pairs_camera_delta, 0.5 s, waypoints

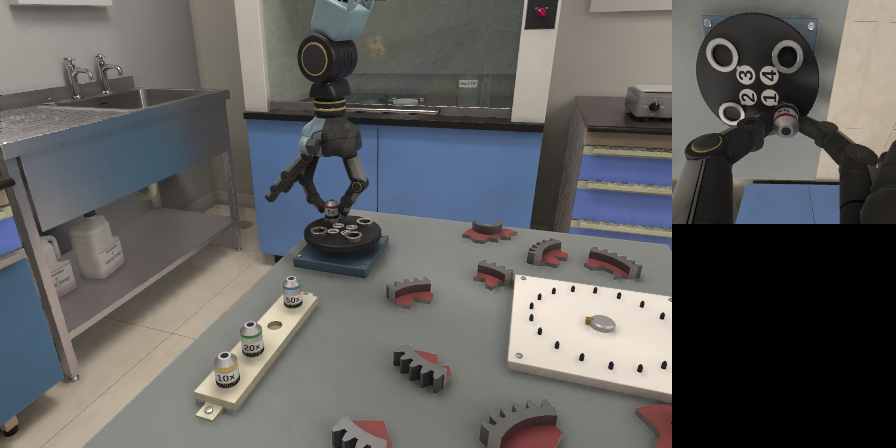R -5 -41 952, 3 92 39, -92 -13 37, 24, tips 0 -23 177, 30 125 157, 0 25 177, -30 125 157. Camera 428, -3 -92 -39

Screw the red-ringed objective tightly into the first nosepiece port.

position x=-1 y=+1 z=-2 rotation rx=+1.9 ry=+49.6 rz=+21.1 grip=-15 thumb thumb_x=+0 thumb_y=+6 thumb_z=-2 index index_x=+0 index_y=-1 index_z=+0 middle middle_x=+0 middle_y=-8 middle_z=-2 ring ring_x=+0 ring_y=+0 ring_z=+0
